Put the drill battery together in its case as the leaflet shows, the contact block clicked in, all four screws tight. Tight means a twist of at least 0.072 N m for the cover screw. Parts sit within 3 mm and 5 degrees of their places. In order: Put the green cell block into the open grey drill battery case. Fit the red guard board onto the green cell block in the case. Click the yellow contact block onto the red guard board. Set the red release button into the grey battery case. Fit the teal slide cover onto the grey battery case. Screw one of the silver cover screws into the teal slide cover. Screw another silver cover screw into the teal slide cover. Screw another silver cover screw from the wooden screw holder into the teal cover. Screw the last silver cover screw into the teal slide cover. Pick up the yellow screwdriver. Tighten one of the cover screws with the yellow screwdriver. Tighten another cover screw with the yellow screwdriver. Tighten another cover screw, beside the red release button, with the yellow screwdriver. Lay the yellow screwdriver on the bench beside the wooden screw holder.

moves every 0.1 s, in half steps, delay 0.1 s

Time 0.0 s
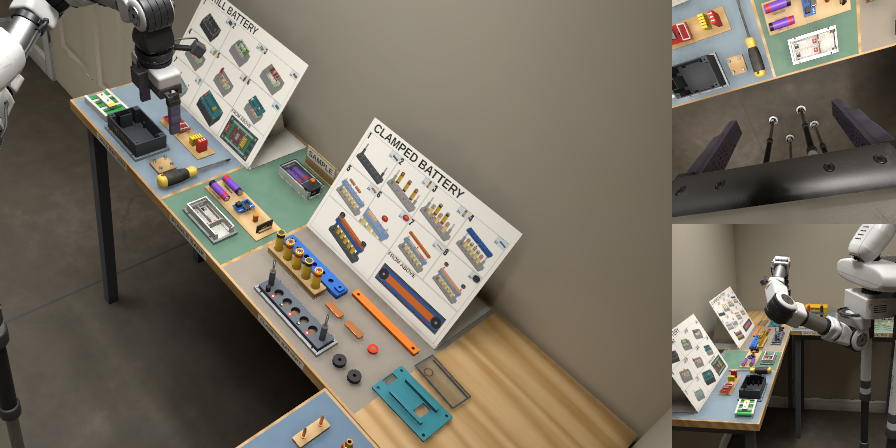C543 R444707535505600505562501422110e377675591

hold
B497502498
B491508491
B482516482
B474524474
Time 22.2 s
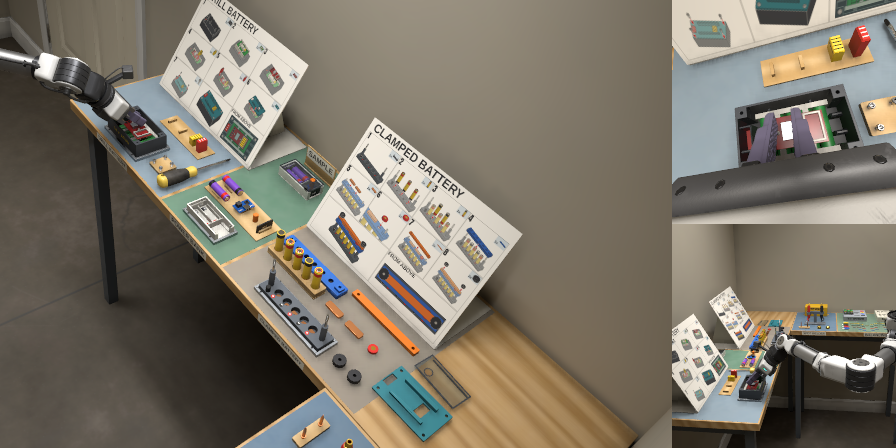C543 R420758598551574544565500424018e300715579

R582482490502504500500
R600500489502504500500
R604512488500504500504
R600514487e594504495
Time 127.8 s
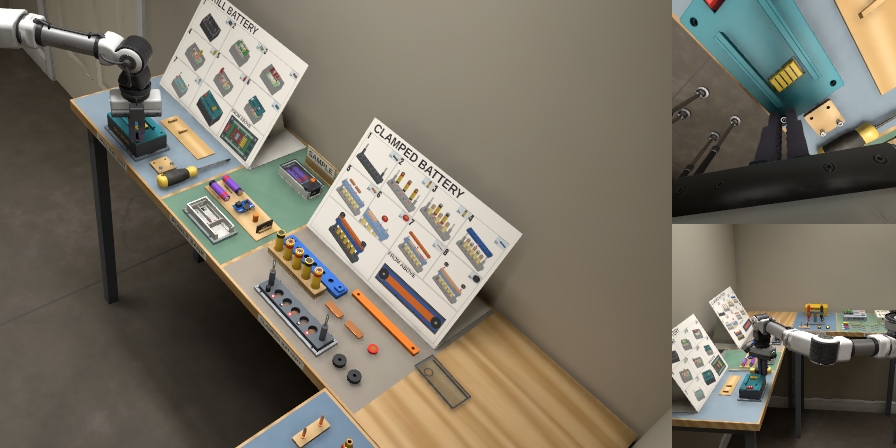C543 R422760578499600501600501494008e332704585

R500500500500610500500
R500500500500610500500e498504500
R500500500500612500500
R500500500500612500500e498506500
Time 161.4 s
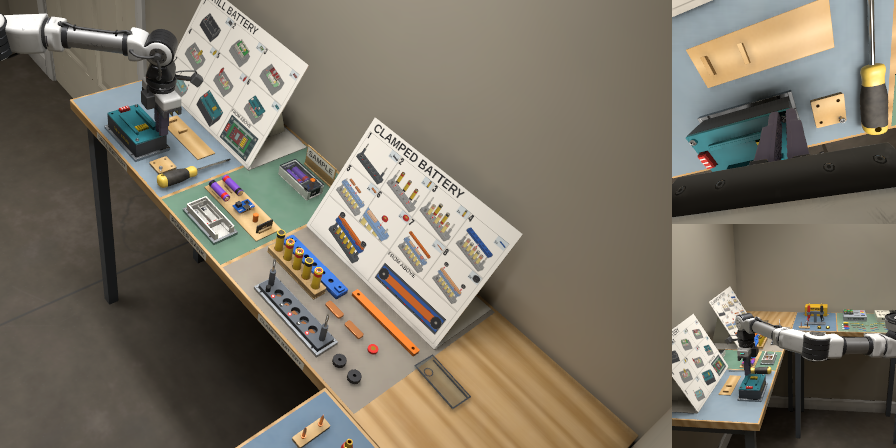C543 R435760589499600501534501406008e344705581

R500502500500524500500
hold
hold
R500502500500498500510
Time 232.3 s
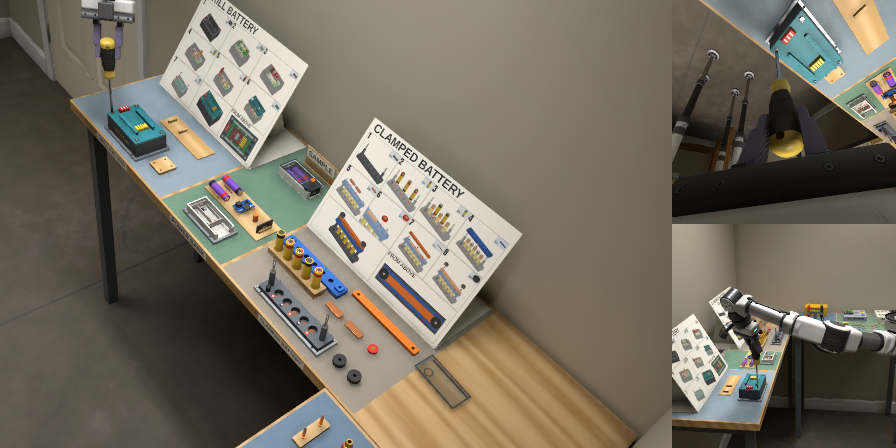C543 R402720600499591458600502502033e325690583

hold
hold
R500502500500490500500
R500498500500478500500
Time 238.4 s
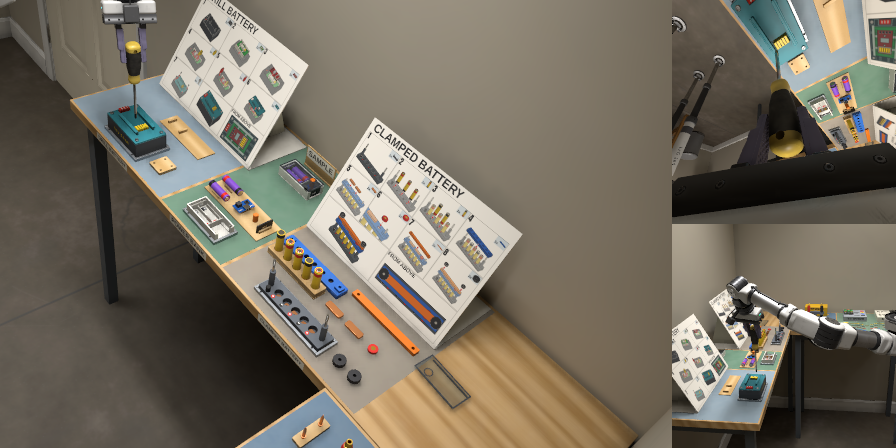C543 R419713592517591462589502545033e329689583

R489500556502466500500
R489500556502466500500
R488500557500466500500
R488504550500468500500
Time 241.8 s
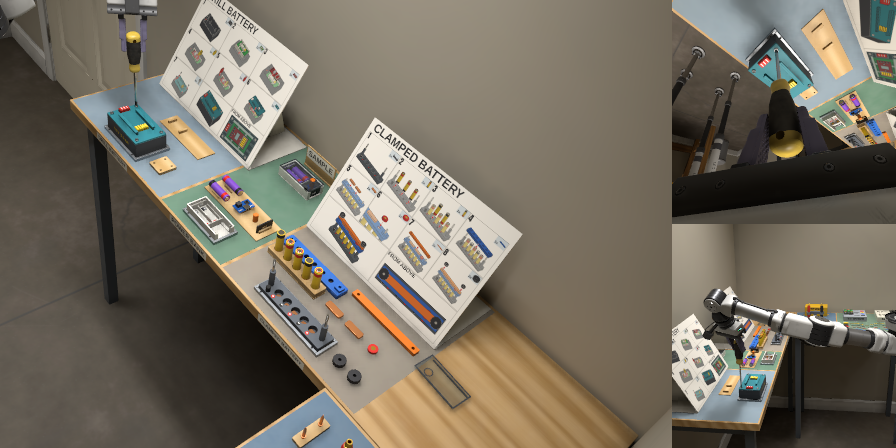C543 R415720611503591458599502512033e348689576

R500508498500524502500e541474473
R500506500500520500500e535482475
hold
hold
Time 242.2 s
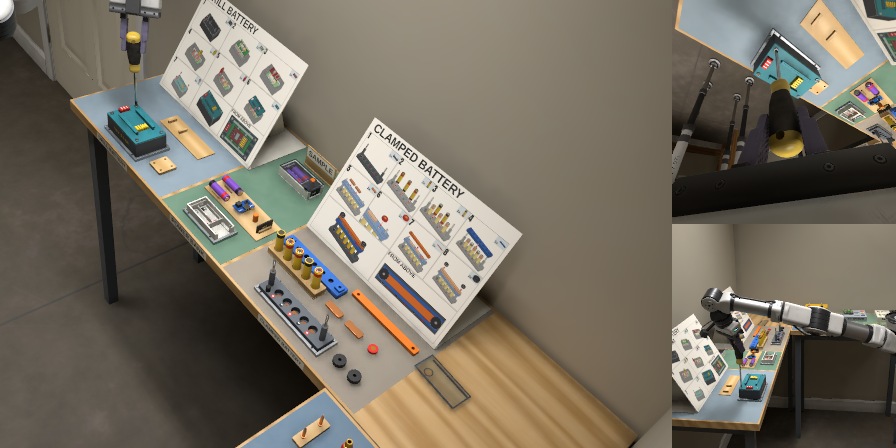C543 R414720611498590457600502500033e354685572

hold
R500504500500490500500
R502498500500478500500
R500480500500482500500
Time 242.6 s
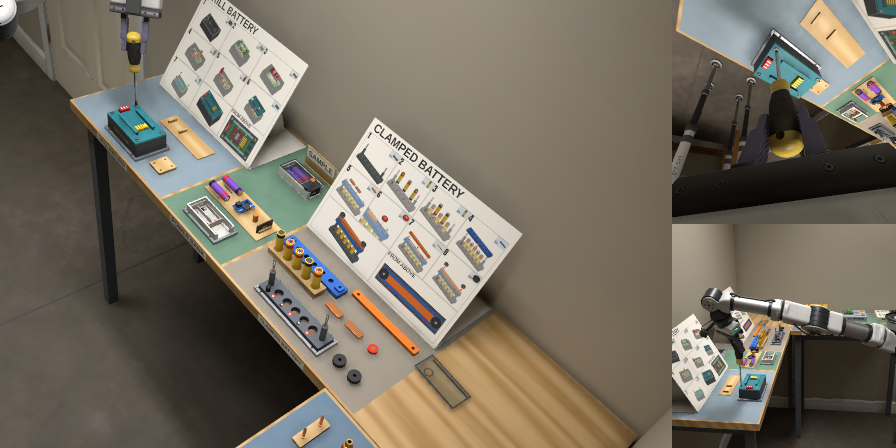C543 R414720611500591458600502505033e350683573

R501458498
R509448485510502498500
R515456471517508494500e459458500
R517480461524514490500e431462513
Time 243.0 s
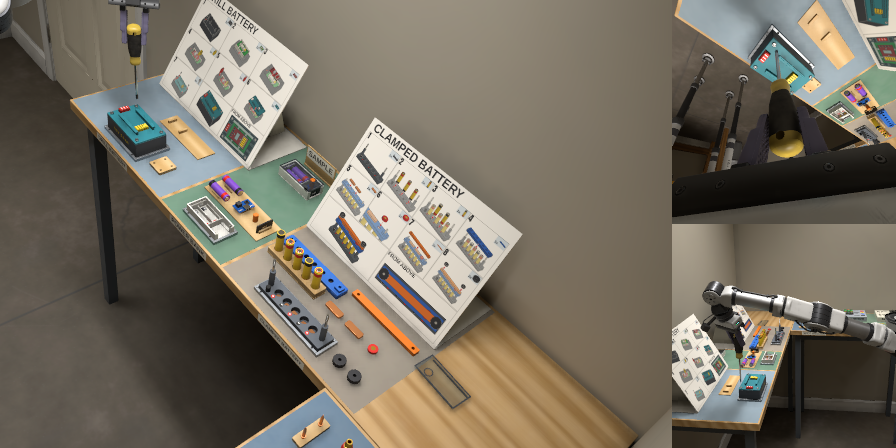C543 R416711608503593464600500508033e347677572

R523508453528516489500e421474516
R525524450530516488500e430486516
R524526449531518486500e442498517
R522528449531518486500e453510518
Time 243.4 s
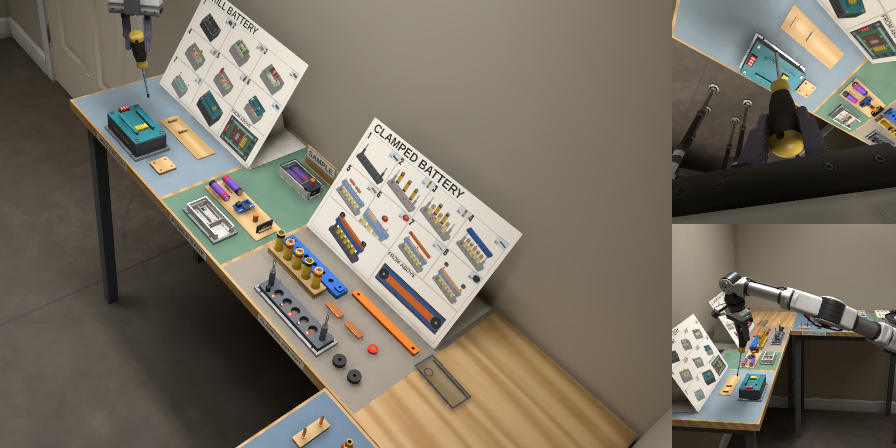C543 R421714599508598482600491496033e332674575

R523528451530516488500e466522519
R523530453530516488500e476530520
R524532455530518488500e484536518
R522534455530518488500e490542519
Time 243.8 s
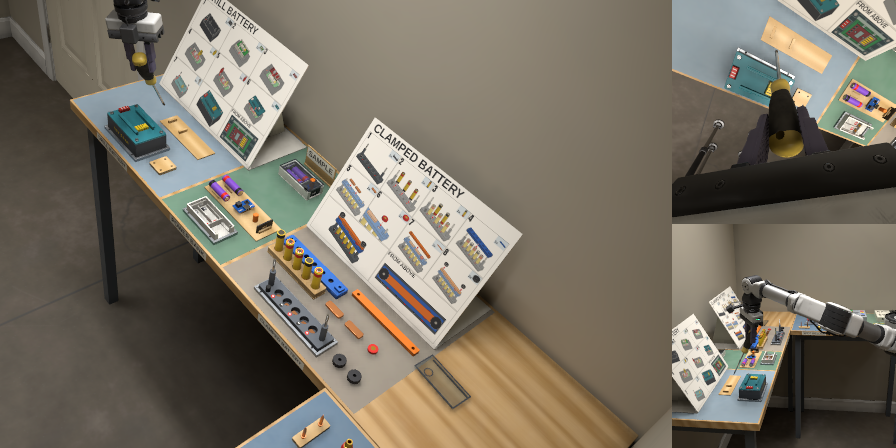C543 R426720588517599504597485480033e326679579

R522536457530516488500e493532514
R523538459530516488500e496522509
R523538459532518488500e502530510
R523538461532518488500e506528509
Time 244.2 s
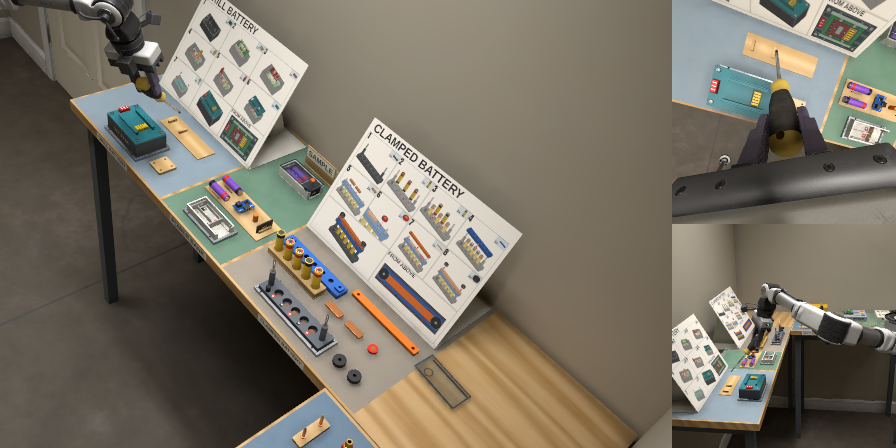C543 R431728579527593524591482463033e326686582

R524538463530516488500
R523540467530516488500
R523540467532516488500
R525540469531516486500
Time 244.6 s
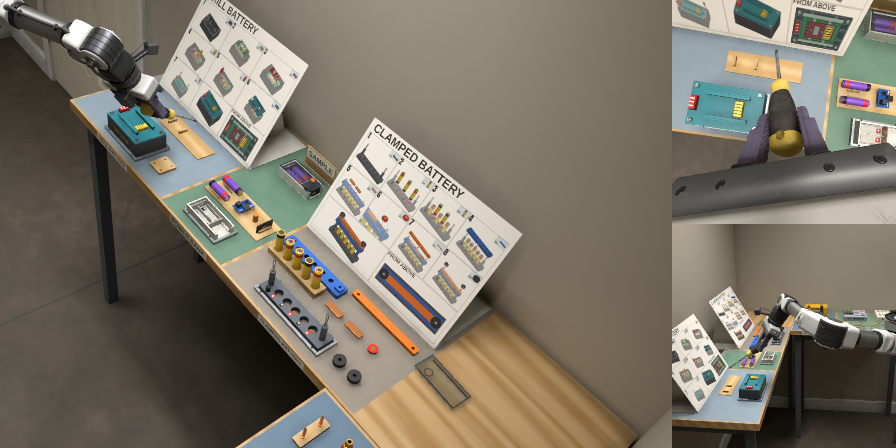C543 R436737572540582540584484448033e328688582

R526542471531518486500
R526542473532518488500
R527542475532516488500
R527542477532516488500
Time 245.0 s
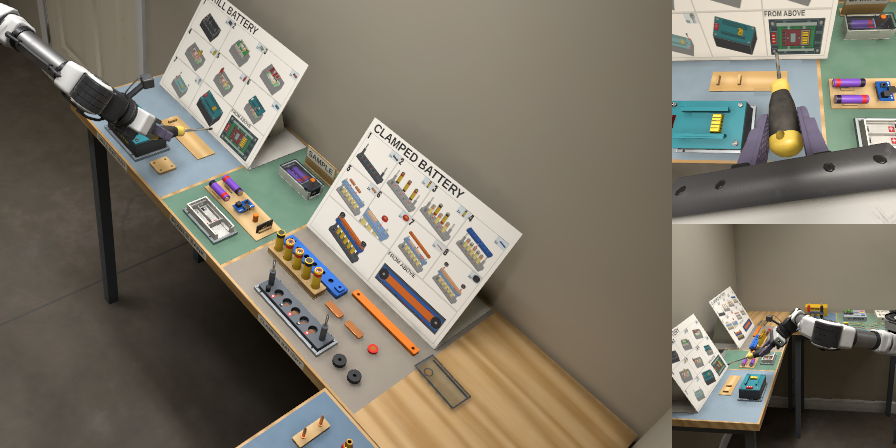C543 R441746565554566552575491434033e335691582

R525546477530516488500
R522556482526514489500
R517568487520512491500e538538495
R511568493e528538497
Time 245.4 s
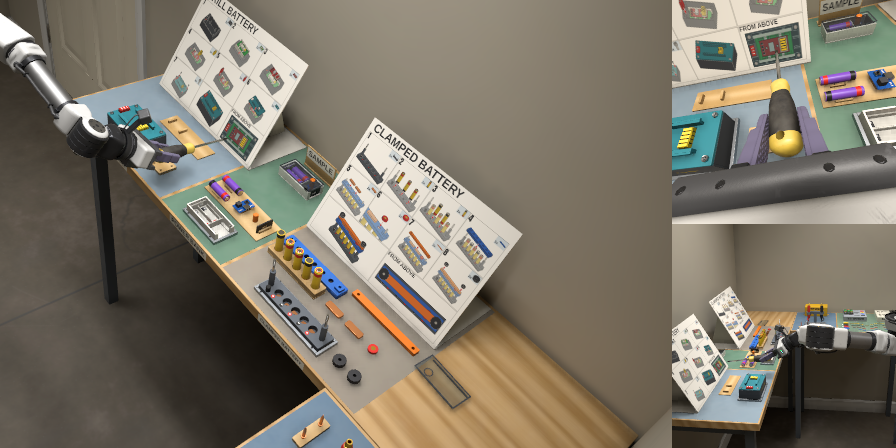C543 R447759560566548558566500425033e343698581

R503560497
R500544500
R498528500
R498514500
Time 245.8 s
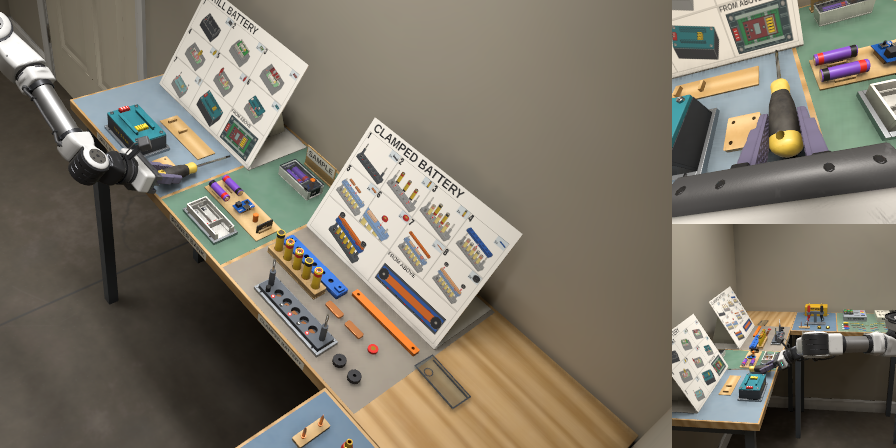C543 R447769560567548557565500424033e345705581

R500504500502500500500
hold
hold
R500500500500500500514
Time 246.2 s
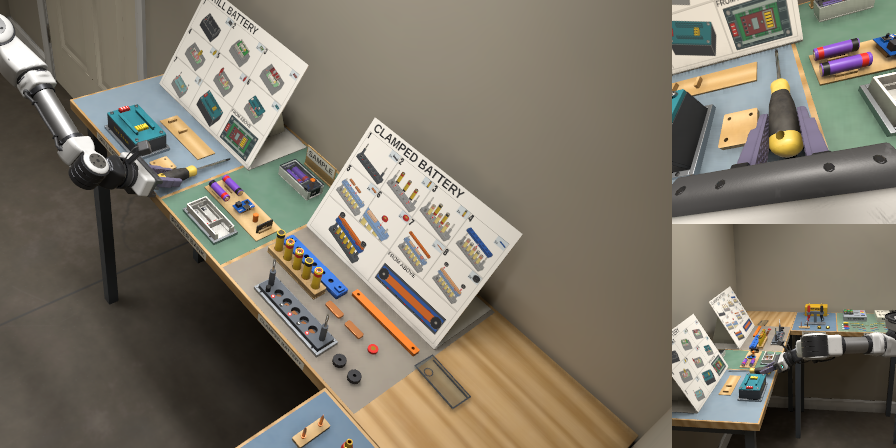C543 R447770560567547558565501424033e346705581

hold
hold
hold
R498496500
R498482499
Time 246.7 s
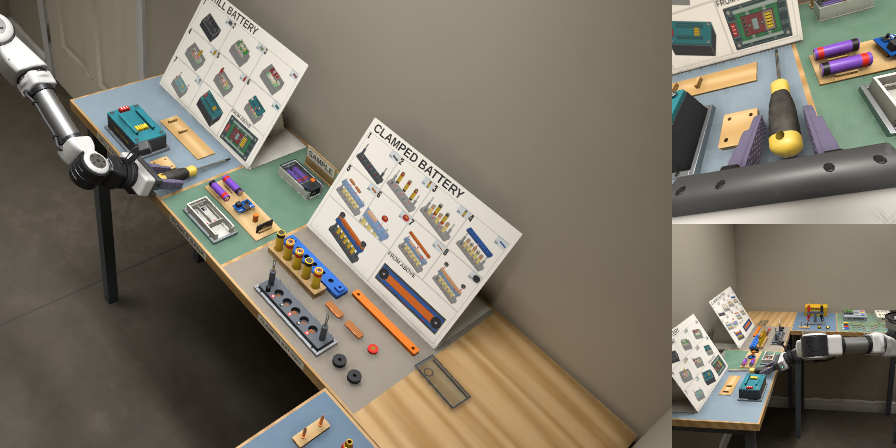C543 R447770560567547558565501424047e346705581

R495462497
R494444493497504505500
R494432491494510510500
R493424489491518515500
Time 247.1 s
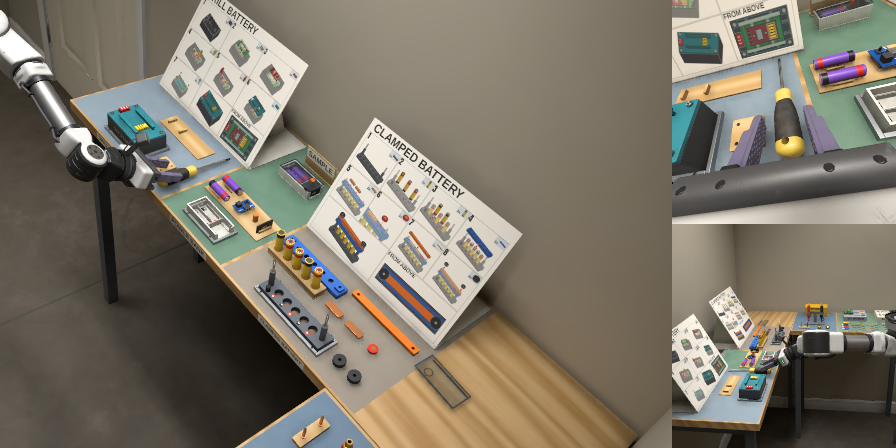C543 R446761559567550555563501423047e341697581

R493424487488522517500e443444502
R493428487486522518500e444468506
R493436489487520516500e454488507
R496450493491516513500e470498505
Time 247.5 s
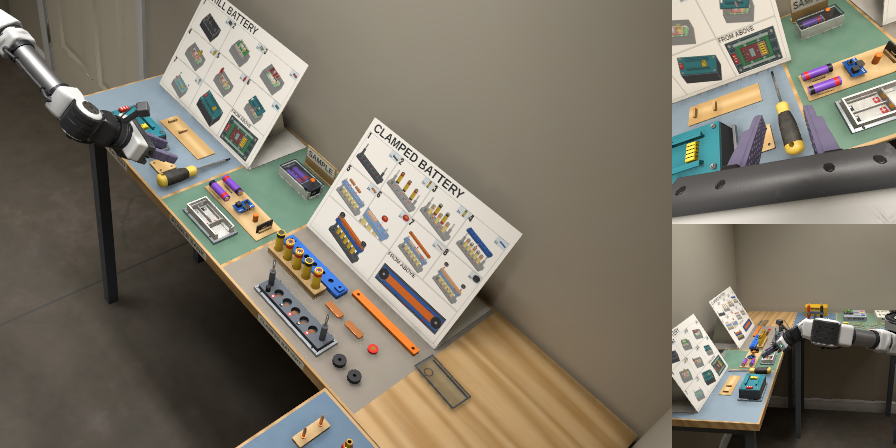C543 R445743556567564539549501413047e330688582

R497468495494510508500e483506504
R500486498e493506504
R500496500500502502500
hold
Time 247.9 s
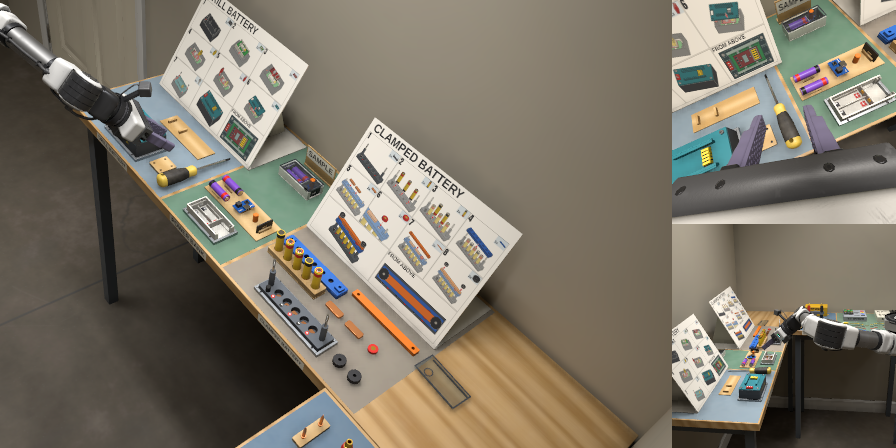C543 R444739556566567534545500411047e328689583

R500500500500500500500
hold
hold
hold
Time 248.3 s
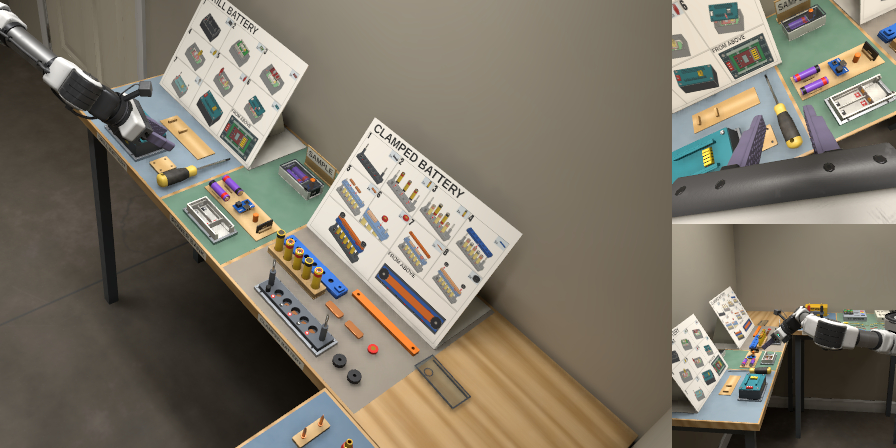C543 R444739556566567534545501411047e328689583

hold
hold
hold
hold
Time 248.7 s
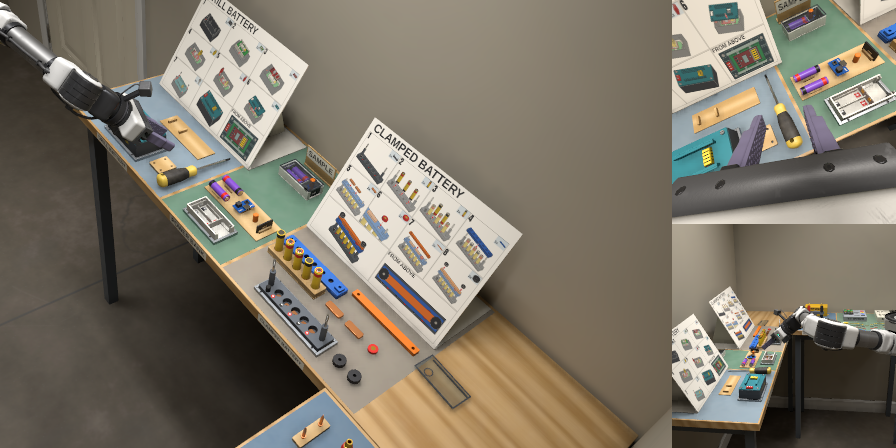C543 R444739556566567534545501411047e328689583

done
